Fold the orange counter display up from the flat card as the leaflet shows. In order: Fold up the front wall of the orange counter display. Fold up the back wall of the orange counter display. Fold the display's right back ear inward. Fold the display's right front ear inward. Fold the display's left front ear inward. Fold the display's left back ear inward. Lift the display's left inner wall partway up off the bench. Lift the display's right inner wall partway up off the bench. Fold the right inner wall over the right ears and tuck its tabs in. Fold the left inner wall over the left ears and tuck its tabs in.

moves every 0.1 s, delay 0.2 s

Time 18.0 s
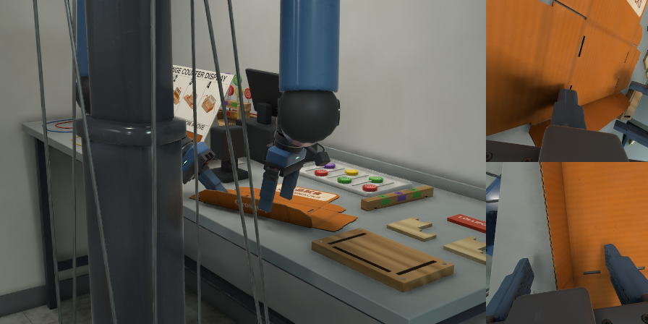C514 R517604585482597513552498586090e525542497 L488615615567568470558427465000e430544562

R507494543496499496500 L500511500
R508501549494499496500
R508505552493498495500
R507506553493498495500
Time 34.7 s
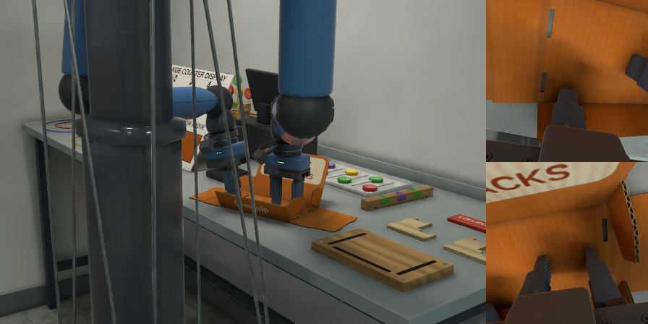C514 R524617599501600501581500442044e526545520 L493613609517598488579479443000e423544567

L480496553516499507500
L491494555517499507500
L506494553515500504500
L521494547512501501500
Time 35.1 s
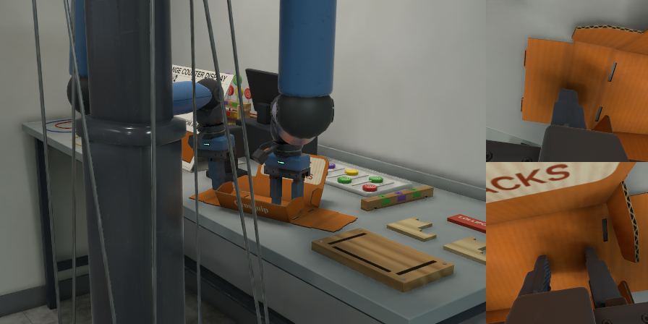C514 R524617599501600501581500442044e526545520 L483611631508599508581498442000e427545569

L532498530509501497500
L536504511506500492500
L522507490500500489500
L505507472494500487500
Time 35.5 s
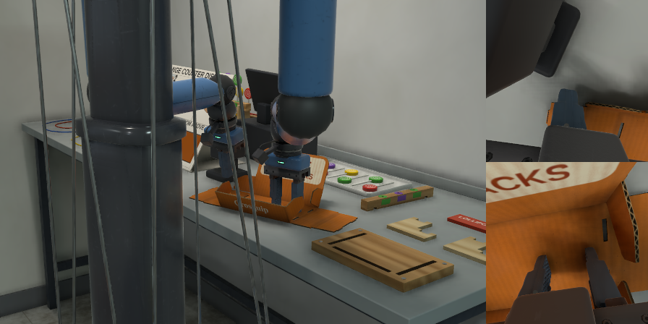C514 R524617599500600501581500442044e526545520 L494610647510597524581506441000e433545576

L496507460491500487500
L496508454491500488500
L510504460493500490500
L524503468495501493500
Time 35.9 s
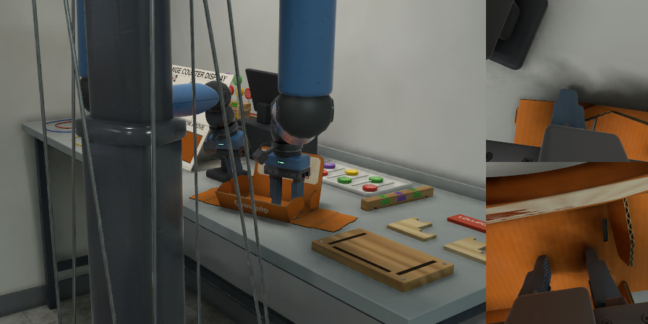C514 R524617599501600501581500442044e526545520 L496612635528595516580486442000e424544566

L531502481
L532501492498500499500
L523500499
L507501502
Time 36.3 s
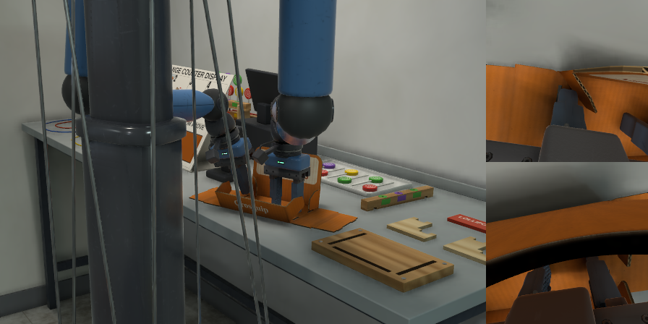C514 R524617599501600501581500442044e526545520 L506613623536593511579476443000e424544569

L481499505497501504500
L458498509495502508500
L451497515494503511500
L452498519494503514540
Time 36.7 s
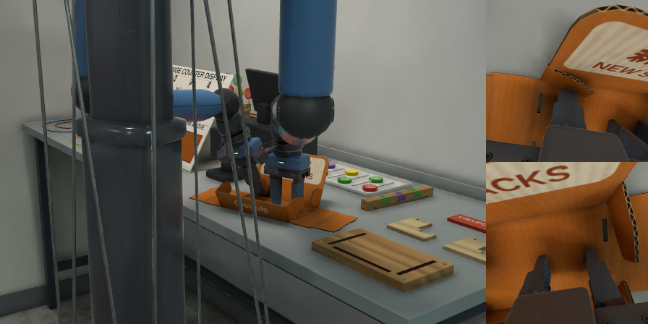C514 R524617599500600501581500442044e526545520 L504613624532594507579478443000e425544568

L461500516495503513540
L470502510496503511540
L473503507497504510540
L475503506497504509540
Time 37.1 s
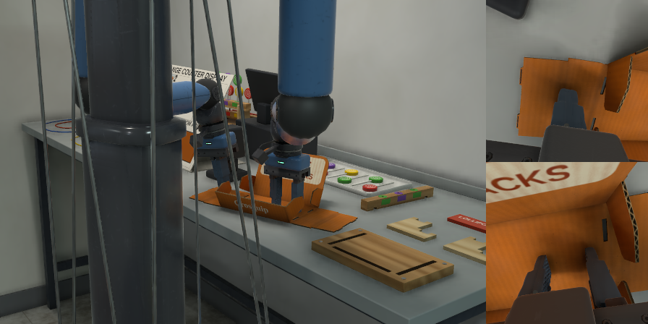C514 R524617599500600501581500442044e526545520 L485612630515599499580487441000e428545569

L485507504498503505537
L495511502
L499511501500500501500
L501508501
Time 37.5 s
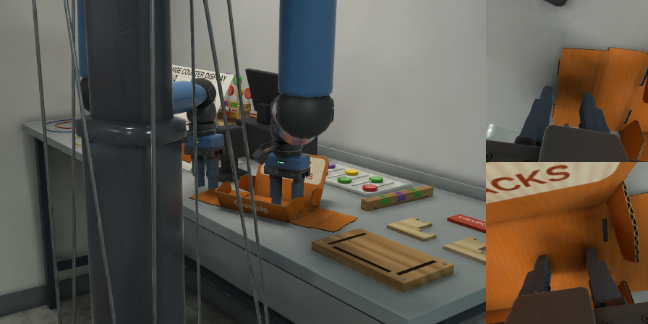C514 R524617599501600501581500442044e526545520 L476615632506600494577492437049e429545570

L501505500
hold
hold
L507503496
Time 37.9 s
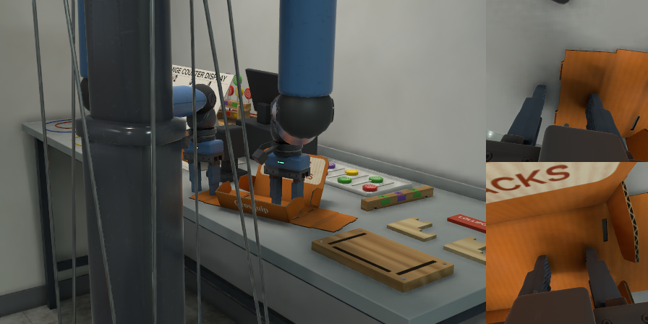C514 R524617599501600501581500442044e526545520 L476617632505600495578494438050e429545570

L512503492
L512502492
L509501495499501498500
L505499497504500495500
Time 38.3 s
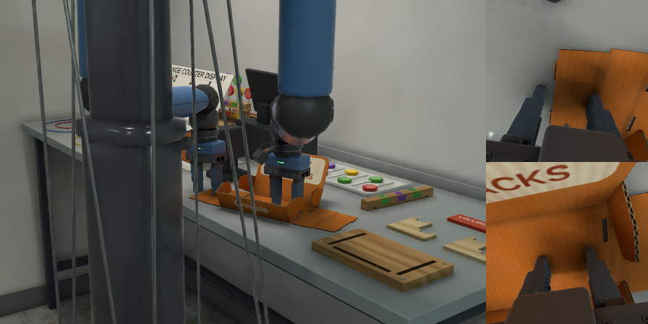C514 R524617599501600501581500442044e526545520 L478617631504600496578494438051e429545570

L504495499508499491500
L505491499504494490500
L506489499497490490500
L507488498491493488500
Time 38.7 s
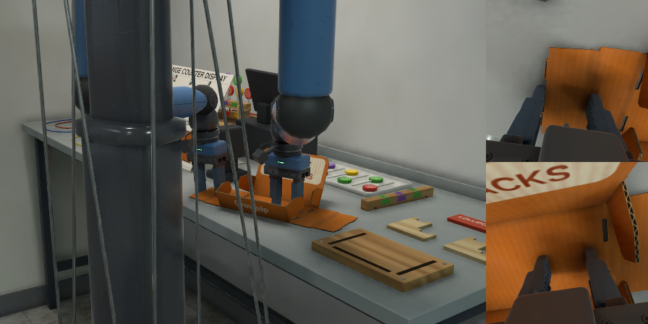C514 R524617599501600501581500442044e526545520 L479615630512599504579493439051e425544565

L507487497488498487500
L507487495487503487500
L508487494488506487500
L511489492490505489500
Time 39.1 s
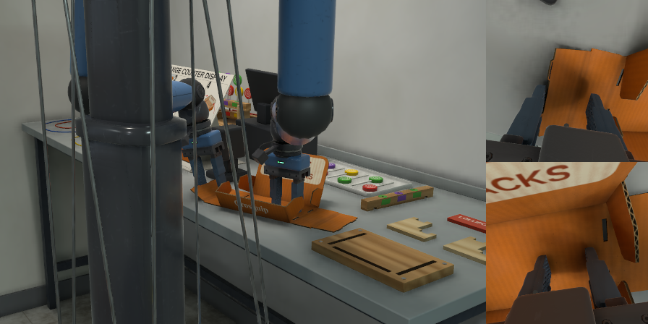C514 R524617599501600501581500442044e526545520 L481610629528596493580472447051e428544564

L515492490491503492500
L519492488494501495500
L521490486497501499487
L523490484499501502500
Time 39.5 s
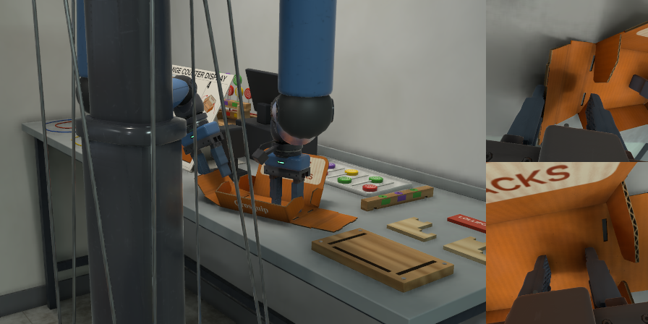C514 R524617599501600501581500442044e526545520 L486605625540589477572454448051e429544567

L525490484501500503500
L528490482502500502500
L527491482501500501500
L507490496502500503500
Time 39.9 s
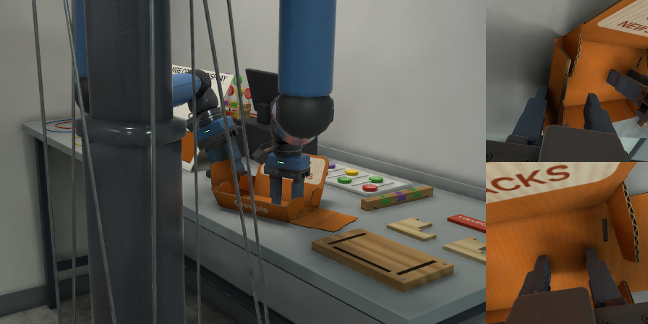C514 R524617599501600501581500442044e526545520 L496601618537590478573457447038e427544567

L486487512503500504500
L478480518504500505500
R500510496 L480475516505500507500
R499500495 L493479506505500508500
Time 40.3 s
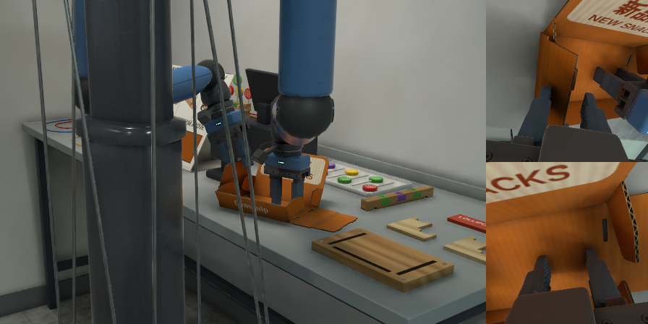C514 R524617599500600501581500442044e526545520 L496595618532593482575463445038e427544567

R498488495 L508486496505501507512
R499476499 L513494491505509505500
R500472499500501500506 L512501490505517503500
R501475498 L511505490505522502500
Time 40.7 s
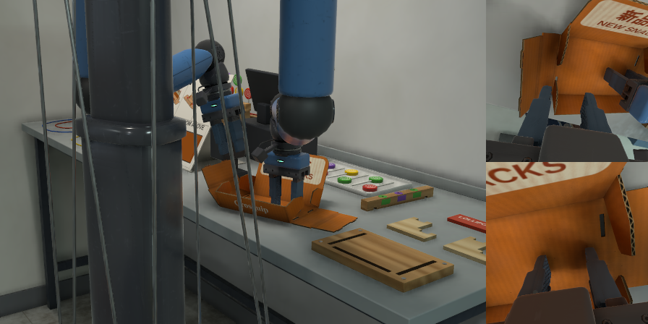C514 R524613598500600500581500442044e526545518 L495587619522597489577476441038e427545570

R505479497500500501500 L511506490505524502500
R515483492501500501500 L510507491506526502500
R524486485501500501500 L509508493506527501515
R530490480501500502500 L506509494505528501500
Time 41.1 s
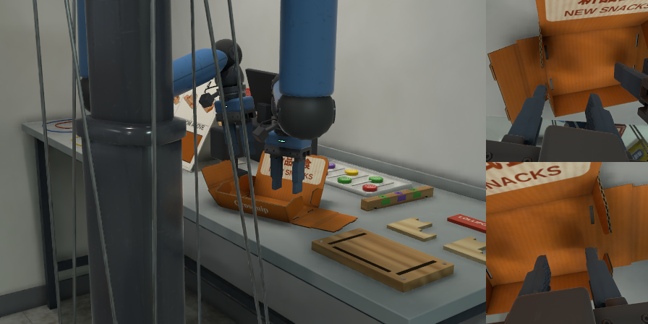C514 R526602596499600500581501441050e526545515 L500589615515598490552484416050e429545573

R533495478501499502500 L504510496505529501500
R534501476501498502500 L503511497504530501500
R533506475501498502500 L502512497504530501500
R530509478500497501500 L501513498504529500500
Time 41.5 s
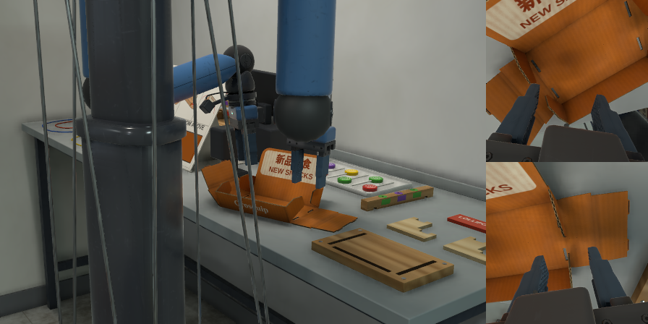C514 R539598587496600502581504442050e522544507 L503593612509599493511492401065e430545574

R525512481500497501500 L501515499504528500500
R516515488500498500500 L501519499503526500500
R508519495 L501522499502523499500
R503524498 L500529500501520499500
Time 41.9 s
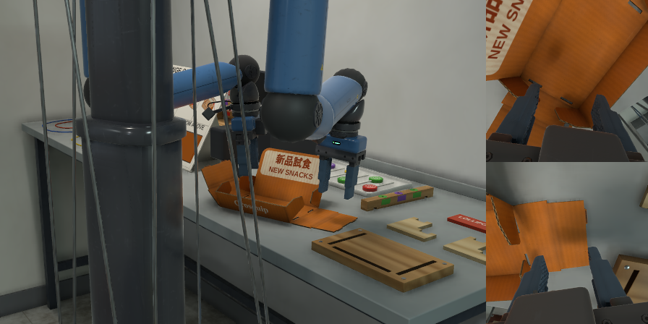C514 R551603578493600503583508445050e518544506 L503600612506600496467498406065e430545574

R500526500500500500500 L499534500501517499500
R500521500 L500527500501509499500
R500515500 L500518500
R500510500 L500514500500500500500
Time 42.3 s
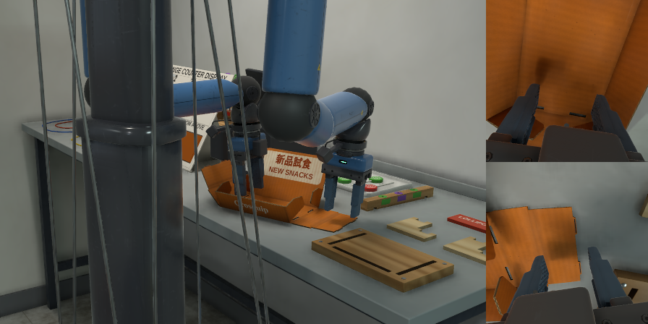C514 R553613577493600503584507446050e518544506 L503613611506600496442500419065e431545575

R500507500 L500514500
R500504500 L500512500
hold
hold
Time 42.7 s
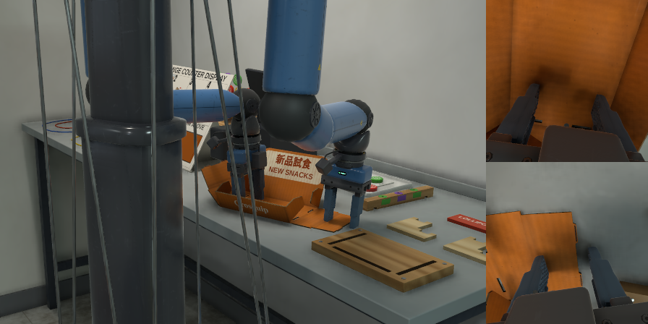C514 R553617577494600503584507446050e518544507 L503616612506600496441500419065e432545575

R495503504
R490503508
R489502508500499502500
R492501507501499501500
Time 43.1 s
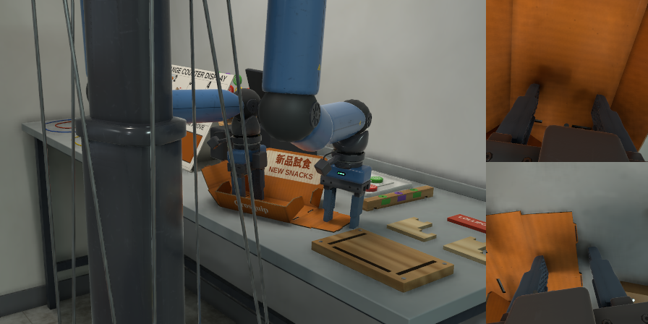C514 R552617578495600503584506446051e519544507 L503616612505600497441500419065e432545575

R496498506506500498500
R497494505511501496500
R497491506511506500500
R497489507509510507500
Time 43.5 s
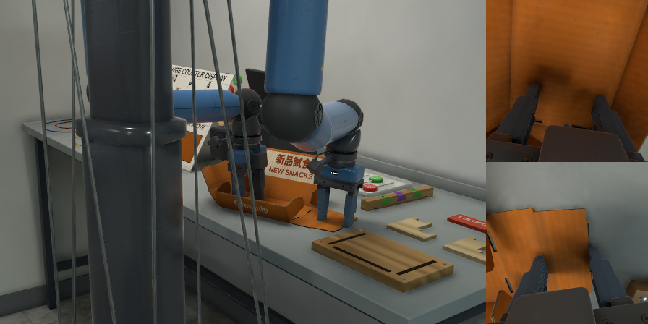C514 R550616579499600508584505446051e518543502 L503616612504600497441500419065e432545575

R496488507508507513500
R494487507508502516500
R492487507508497517500
R492487507508494516500
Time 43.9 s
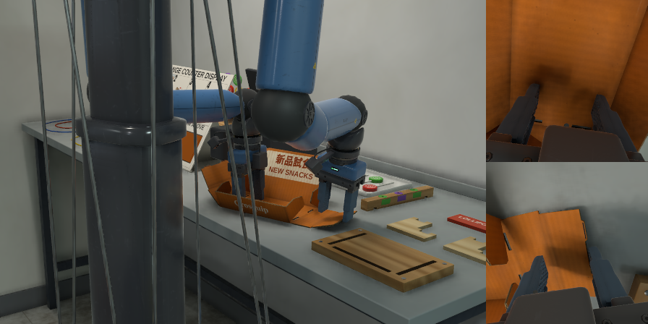C514 R549611580490597521577521439051e513542501 L503616612504600497441500419065e432545575

R490489509507495513500
R486491512506498511500
R483492514503499507500
R480491516499499503488
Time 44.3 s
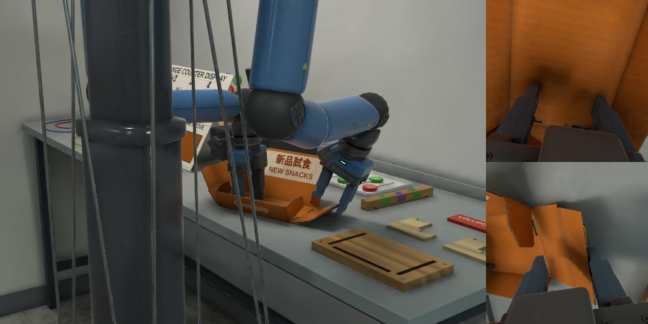C514 R545606583469590530574543448050e513543505 L503616612505600497441500419065e432545575

R478490518498499500500
R477489519498499499500
R473491521498500499500
R474492520499500498500
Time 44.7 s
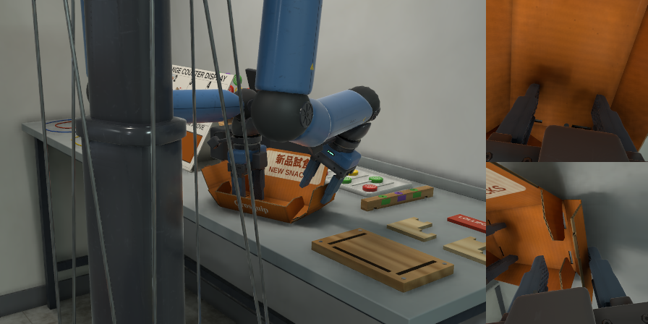C514 R536602589466590529573544448038e517543504 L503616612505600497441500419065e432545575

R495491506498500497500
R517490492497500496500
R521491487498500497500
R517493489498500498500
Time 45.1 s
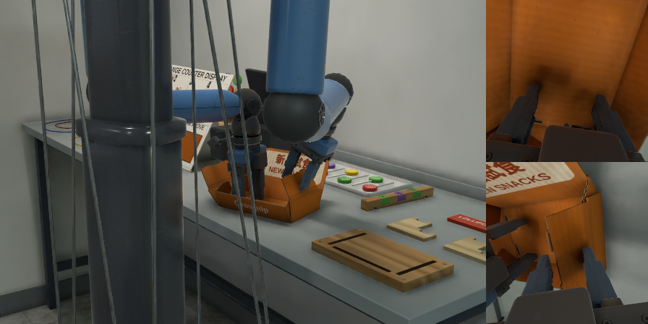C514 R530597593471592526575539447038e519543504 L503616612505600497441500419065e432545575

R517495491498500498500
R517496491498500498500 L500510500
R518497489498500498500 L500501499
R520499488498500497500 L501490499
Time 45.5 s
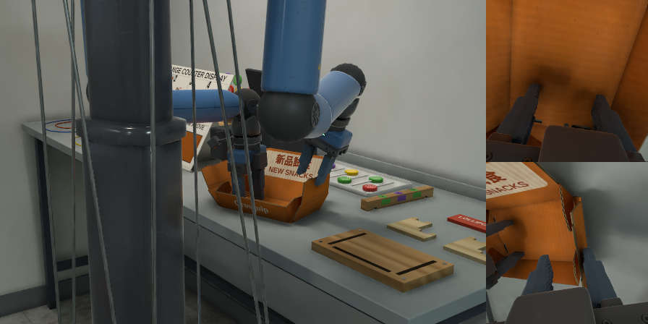C514 R538594588474594523577535446038e517543503 L503616612505600497441500419065e432545575

R521500486497500497500 L501472499
R522499483497500496500 L499460500500499500510
R522499483498500496500 L493464506502499503500
R521500484498500497500 L488474513504500505500
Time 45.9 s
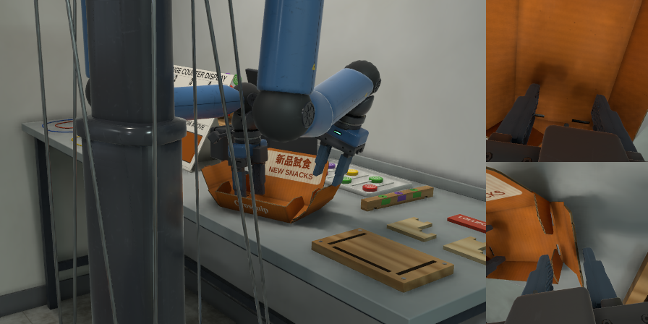C514 R547593582478595520578530445038e514543505 L504608611506600496441500419065e430545574

R519501487498500498500 L481491519503500504500
R516503490 L477507521
R512510492 L484512513
R509517493 L494510504
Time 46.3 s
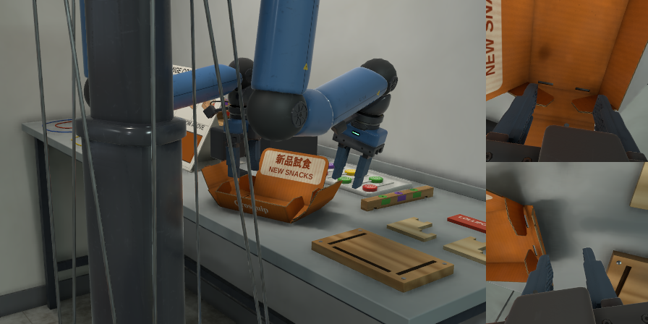C514 R556593575481597517579525444038e513543507 L497600618500600500442500419075e430545573

R506523495 L499508499
R505525497501500500500 L500506497500500500486
R503523498501501501500 L500506497
R501520500 L500508497500500501472
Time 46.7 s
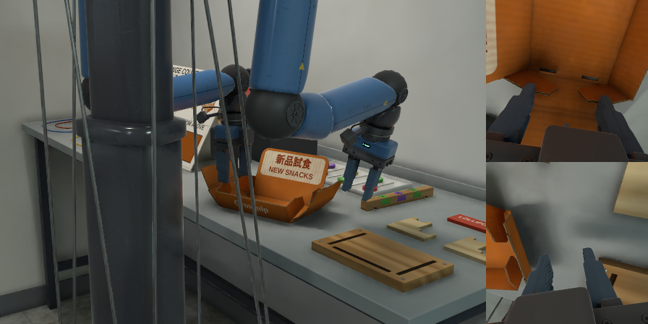C514 R560602573481597517579525444038e512543508 L494604620501600500442500419074e429545573

R500518501501500501500 L500510497
R500516501 L500510498500500500472
R500509500 L501510498
L501509498
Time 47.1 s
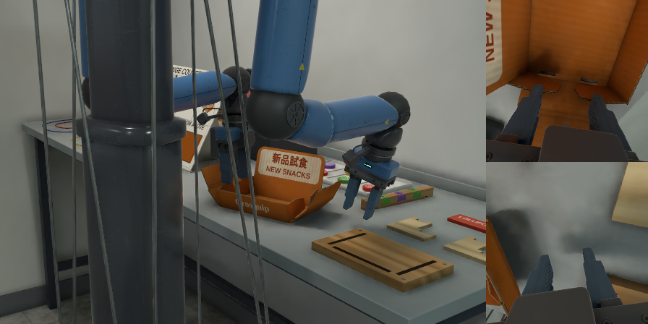C514 R560611572480596519578528444038e513543509 L495605619500600500442500419043e429545573

L500510498
L499512498
hold
hold
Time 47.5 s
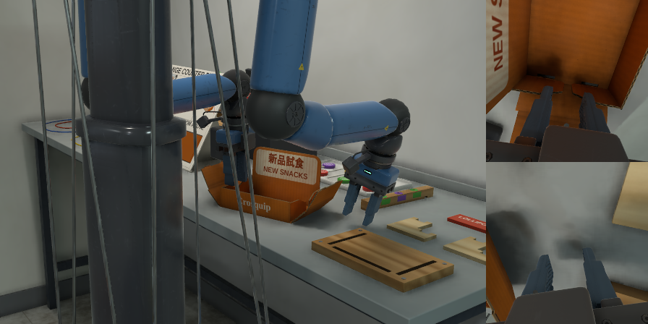C514 R560612572480596519578528444038e513543509 L495606619501600501442501419035e430545573

R493497507501500502500 L499511499
R485492512503500505500
R481487515505500507500
R478484517505500508500
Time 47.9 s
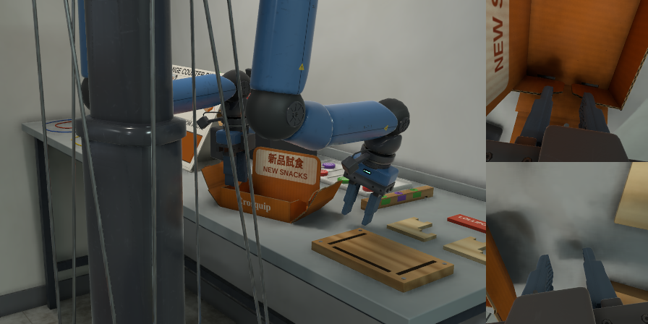C514 R558611574478595521578530444038e513543508 L495607619501600500442501419034e430545573

R475484519506500509500
R473487521507500510500
R472492522508500511500
R471498522508500511500
